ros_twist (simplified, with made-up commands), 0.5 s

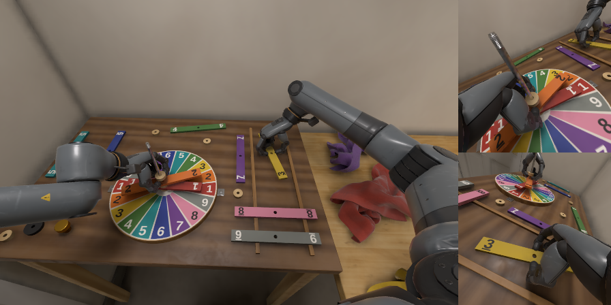R 573 -270 -1, -27 3 -96, 24 97 -4, 12, tips 17 26 108, 26 65 109, 6 45 63, -14 43 56. L 498 95 53, -14 -29 -95, -95 31 5, 8, tips 17 -29 108, 25 -64 109, 6 -44 76, -13 -40 67. Base. Camera 128 -17 524, 67 -15 -72, -22 -98 0

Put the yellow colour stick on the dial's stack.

right_twist: {linear: {x: -0.002, y: 0.015, z: 0.076}, angular: {x: 0.00, y: 0.00, z: -0.05}}
right_gripper: {position: 0.000}
right_thumb: {thumb_x: 0.000, thumb_y: 0.000, thumb_z: 0.000}
right_index: {index_x: 0.000, index_y: 0.000, index_z: 0.000}
right_middle: {middle_x: 0.000, middle_y: 0.000, middle_z: 0.000}
right_ring: {ring_x: 0.000, ring_y: 0.000, ring_z: 0.000}
left_twist: {linear: {x: 0.000, y: 0.000, z: 0.000}, angular: {x: 0.00, y: 0.00, z: 0.00}}
left_gripper: {position: 0.025}
left_thumb: {thumb_x: 0.000, thumb_y: 0.025, thumb_z: 0.001}
left_index: {index_x: 0.002, index_y: -0.021, index_z: 0.000}
left_middle: {middle_x: 0.000, middle_y: 0.000, middle_z: -0.003}
left_ring: {ring_x: 0.000, ring_y: 0.000, ring_z: 0.000}
cmd_vel: {linear: {x: 0.000, y: 0.000}, angular: {z: 0.000}}
